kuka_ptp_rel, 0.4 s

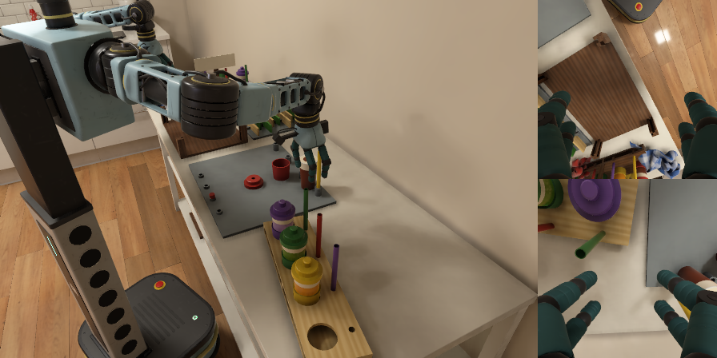R joints 86 98 -98 110 83 -74 -51, 375 -485 195, 9 -3 -100, 44 90 1, 60, tips 18 -38 131, 19 38 131, -19 38 131, -19 -38 131. L joints 83 65 -75 125 -90 99 -172, 395 233 297, 4 3 -100, -62 78 0, 112, tips 19 66 131, 19 -66 131, -19 -66 131, -19 66 131. Torso joints 752. Base. Camera -285 -974 707, 60 58 -55, 68 -73 -5

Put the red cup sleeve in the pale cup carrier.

R: PTP_REL {A1 -2.58, A2 -15.71, A3 -0.18, A4 -3.15, A5 -1.41, A6 -0.05, A7 15.12}
R: GRIP(60.9)
L: PTP_REL {A1 -0.01, A2 0.06, A3 0.01, A4 0.09, A5 0.00, A6 -0.02, A7 0.03}
